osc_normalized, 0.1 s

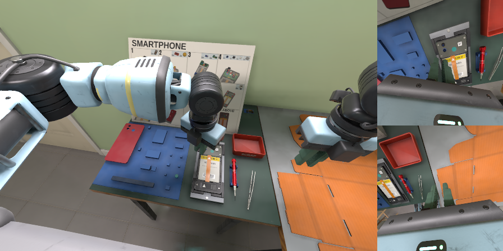R 436 -242 118, 0 0 -100, -1 -100 0, 15. L 475 15 47, 0 0 -100, -50 -87 0, 10. Base. Head 9 49. Camera 222 12 441, 65 10 -75, 15 -99 0

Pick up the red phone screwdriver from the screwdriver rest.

[0.000, 0.000, 0.000, 0.000, 0.000, 0.000, 0.73, 0.000, 0.020, 0.042, 0.000, 0.000, 0.248, 0.82, 0.000, 0.000, 0.000, 0.000, 0.000]
